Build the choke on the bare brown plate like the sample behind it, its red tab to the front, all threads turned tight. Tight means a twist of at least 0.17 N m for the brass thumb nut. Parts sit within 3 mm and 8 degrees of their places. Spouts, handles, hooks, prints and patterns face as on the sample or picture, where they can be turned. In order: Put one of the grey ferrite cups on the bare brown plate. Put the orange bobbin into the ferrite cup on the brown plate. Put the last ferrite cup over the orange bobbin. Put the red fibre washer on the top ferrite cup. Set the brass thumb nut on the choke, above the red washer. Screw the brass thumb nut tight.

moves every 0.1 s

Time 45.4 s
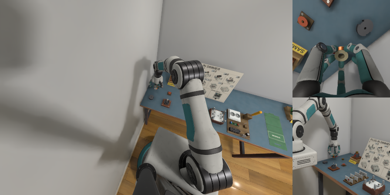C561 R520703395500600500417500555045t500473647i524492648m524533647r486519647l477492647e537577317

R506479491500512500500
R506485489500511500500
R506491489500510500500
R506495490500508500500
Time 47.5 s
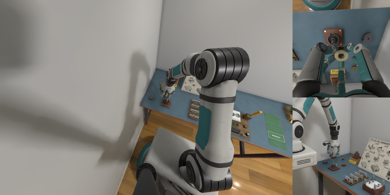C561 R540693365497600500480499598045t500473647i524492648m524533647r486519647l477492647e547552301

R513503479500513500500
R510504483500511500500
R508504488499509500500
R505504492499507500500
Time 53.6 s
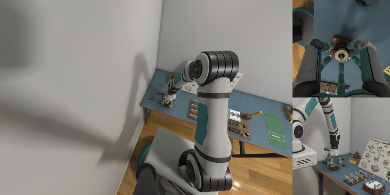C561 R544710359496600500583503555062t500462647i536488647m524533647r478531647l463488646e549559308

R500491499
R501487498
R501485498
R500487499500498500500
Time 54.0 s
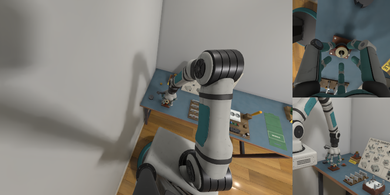C561 R544706358496600500583503555062t500462647i536488647m523532647r478531647l463488646e549556305

R498490500500497499500
R494492501500494499500
R490492503501491500500
R483493507501488500500
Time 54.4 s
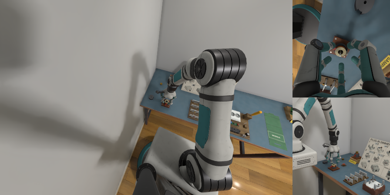C561 R541702360497600500578502563062t500462647i536488647m523532647r478531647l463488646e548554303

R477495510500485499500
R472497511500482499500
R469497513501482500500
R468498513501482500500
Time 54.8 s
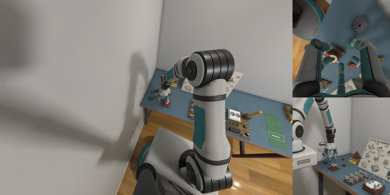C561 R531701364498600500562501578062t500462647i536488647m523532647r478531647l463488646e541556304

R469499513500482499500
R471500512500483499500
R473501511500484500500
R478502509501486500500
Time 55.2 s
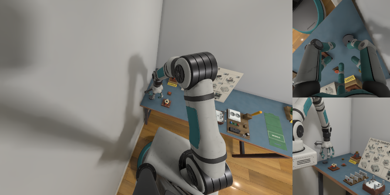C561 R516701371500600500536501593062t500462647i536488647m523532647r478531647l463488646e534561306

R483503506501488500500
R488503504500491500500
R492504502500493500500
R496503501500495500500
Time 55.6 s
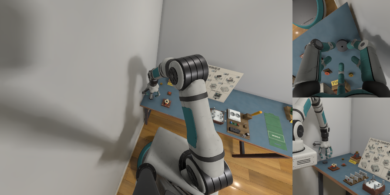C561 R510703373500600500521500598062t500462647i536488647m523532647r478531647l463488646e531564308

R499502500500497500500
R500501499
hold
hold
hold
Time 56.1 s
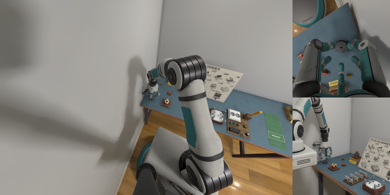C561 R510704374500600500519500598062t500462647i536488647m523532647r478531647l463488646e531565309

hold
R500503498
R500508498
R500514499
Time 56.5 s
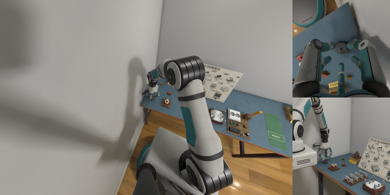C561 R509707374500600500519500598062t500462647i536488647m523532647r478531647l463488646e530566309

R500519499
R500520498
R500517498
R501511499
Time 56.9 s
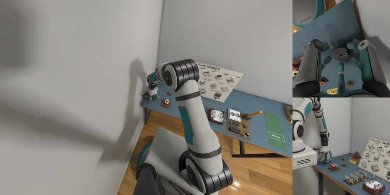C561 R509715373500600499519500598062t500462647i536488647m523532647r478531647l463488646e529572312

R501506499
R501502499
hold
hold
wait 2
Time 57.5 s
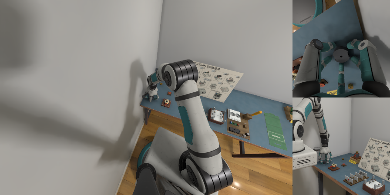C561 R509716374500600500519500598062t500462647i536488647m523532647r478531647l463488646e529574313

Rt500510500i494502500m496495501r503495501
hold
Ri494502500m496494500r504494500
Ri495502500m496494499r505493499
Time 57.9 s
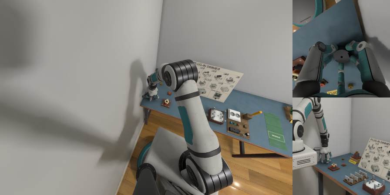C561 R509716374500600500519500598047t500471647i530490647m519526647r481526648l463488646e529574313

Ri496501500m497496499
Rm497496499r505493498
Rt500502499i496501499m495495498r506492497
Rt500503498i495502498m494494497r507492496
Rt500505497i493503497m493494497r508492495
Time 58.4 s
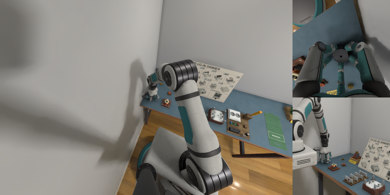C561 R509716374500600500519500598043t500470647i528490647m517523647r482523648l463488646e529574313

Rt500507497i493504497m493494497r509492495
Rt500509497i492505497r511493495
hold
hold
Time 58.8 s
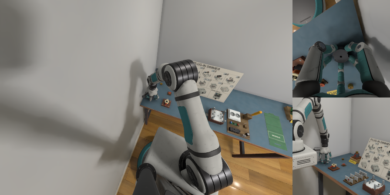C561 R509717374500600500519500598042t500471647i527491647m516523647r482523647l463488646e529574313

hold
R500498499
R500494499
R500490499
R500487499
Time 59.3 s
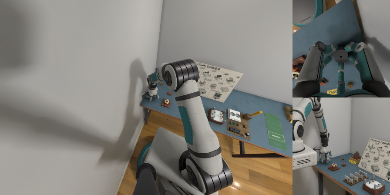C561 R509715374500600500519500598042t500471647i527491647m516524647r482523647l463488646e529572312

R501485498
R501484498500503500500
R502482498500506500500
R504479497500509500500
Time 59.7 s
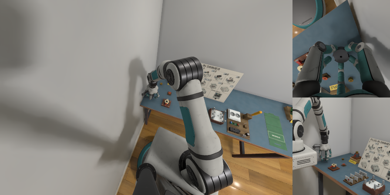C561 R510708373500600500523500597042t500471647i527491647m516524647r482523647l463488646e530568310

R506477497500512500500
R509480495500512500500
R510485494500512500500
R511491494500510500500
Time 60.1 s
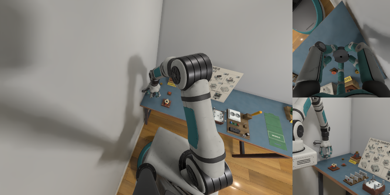C561 R513700372500600500541500591042t500471647i527491647m516524647r482523647l463488646e533561306

R510495495500507500500
R507497496500505500500
R504498497500503500500
R502499498
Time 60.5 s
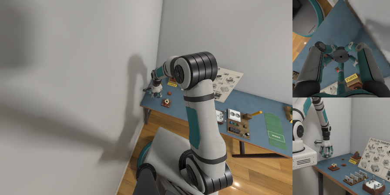C561 R516699371500600500548500588042t500471647i527491647m516524647r482523647l463488646e534560305

hold
hold
hold
R501497498500502500500
R502495498500503500500
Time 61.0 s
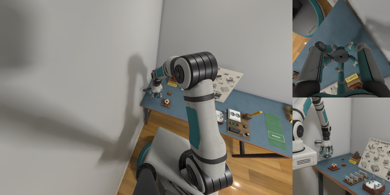C561 R516699370500600500549500587042t500471647i527491647m516524647r482523647l463488646e535559305

R503493498501506500500
R505492497501509500500
R509492495500513500500
R513494493500516500500
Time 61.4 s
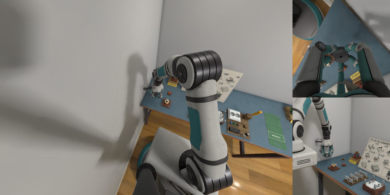C561 R518696370500600500561500580042t500471647i527491647m516524647r482523647l463488646e536557304

R516495492500517500500
R518496491500518500500
R520498490500519500500
R521499490500519500500
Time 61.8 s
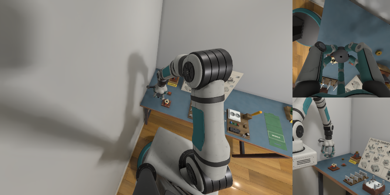C561 R526695366500600500580500560042t500471647i527491647m516524647r482523647l463488646e540554302

R521499490500518500500
R521498490500518500500
R521499490500518500500
R520500490500518500500
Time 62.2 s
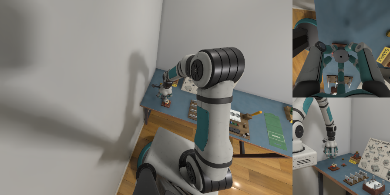C561 R535695363500600500594500535042t500471647i527491647m516524647r482523647l463488646e544552300

R518501491499518499500
R516502492499517499500
R512503494500514500500
R509503495501512500500
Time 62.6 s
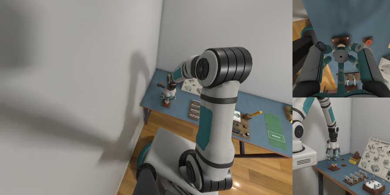C561 R542696360500600499600500510042t500471647i527491647m516524647r482523647l463488646e548551300

R505504496500509500500
R503504497500507500500
R502503498500505500500
R502502498500503500500
